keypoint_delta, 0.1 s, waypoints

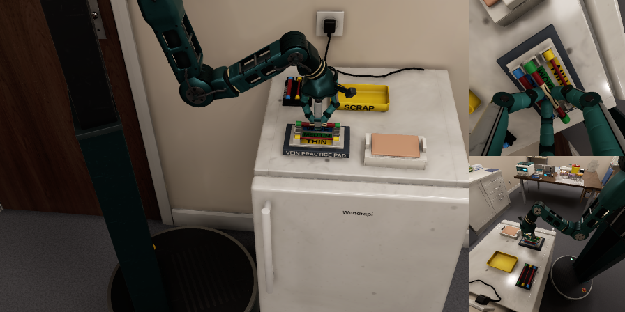R 158 912 1173, 0 100 -5, -94 -2 -35, 11, tips 0 -13 152, 13 8 152, -11 6 152. Base. Camera 987, -5 66 75, 100 7 0

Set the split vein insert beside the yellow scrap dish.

R603485552490500493511501501t500501499i496498498m502499499 B501500500
